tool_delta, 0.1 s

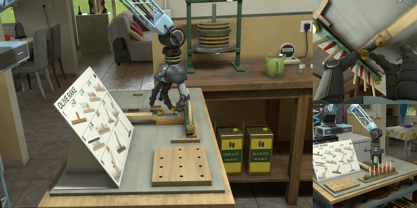R 49 472 1272, 0 100 -1, -68 1 73, 23, tips 0 -25 176, 30 103 173, 0 21 178, -30 110 169. Base. Camera 565, -2 34 94, 100 5 0

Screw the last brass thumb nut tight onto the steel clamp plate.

R499501501500500500484t500506499i500500500m500492498r500502498 B500500500
